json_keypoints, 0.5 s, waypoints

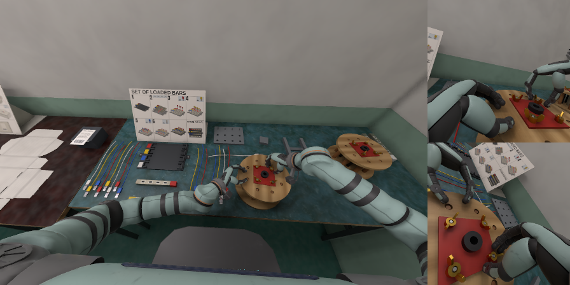R 401 -230 126, 0 -1 -100, 86 51 0, 26, tips 14 20 105, 20 57 105, 6 59 105. L 362 -108 117, 13 -89 -44, -98 -5 -18, 24, tips 17 -24 103, 20 -60 105, 8 -62 105. Base. Head 3 49. Camera 75 4 663, 65 3 -76, 5 -100 0
{"right": {"points": [400.5, -228.7, 245.9, 380.9, -241.5, 126.0, 420.5, -218.3, 125.8], "thumb": [14.5, 19.8, 104.5], "index": [20.0, 57.3, 105.1], "middle": [5.6, 59.2, 105.0]}, "left": {"points": [346.8, -2.0, 170.1, 340.6, -109.7, 113.0, 384.0, -107.3, 120.8], "thumb": [16.6, -24.0, 103.5], "index": [19.7, -60.0, 105.2], "middle": [8.3, -61.6, 104.9]}, "base": [0.0, 0.0, 0.000], "head": [0.052, 0.848]}

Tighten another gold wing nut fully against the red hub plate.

{"right": {"points": [402.4, -228.7, 269.9, 384.9, -242.9, 150.0, 420.5, -216.7, 149.9], "thumb": [12.9, 21.2, 104.2], "index": [20.3, 57.9, 105.8], "middle": [5.5, 58.1, 105.4]}, "left": {"points": [348.7, -3.2, 164.1, 339.1, -109.9, 105.1, 386.6, -107.7, 113.0], "thumb": [13.0, -19.8, 104.5], "index": [19.6, -60.1, 105.2], "middle": [5.8, -59.7, 104.7]}, "base": [-0.1, -0.1, 0.000]}
